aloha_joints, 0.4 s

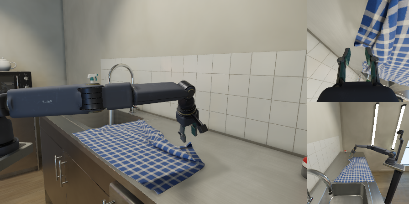R joints 8 84 86 44 -62 68 91, 715 257 981, 13 51 -85, -82 -43 -38, 42. Camera 641 -544 1247, -9 98 -17, 100 9 2
[0.132, 1.462, 1.502, 0.776, -1.079, 1.180, 1.584, 0.44]

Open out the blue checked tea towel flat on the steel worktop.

[0.031, 1.402, 1.391, 0.781, -1.210, 1.184, 1.255, 0.44]
